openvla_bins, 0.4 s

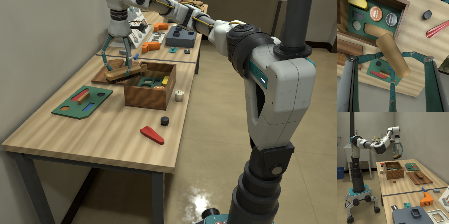R -185 -168 1074, -6 80 59, -37 53 -76, 62, tips 0 -38 199, 32 19 200, -33 19 200. Base. Camera 633, 2 -83 -55

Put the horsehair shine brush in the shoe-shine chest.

162 115 187 134 52 85 69 128 128 128 128 128 128 128 128 128 128 128 128
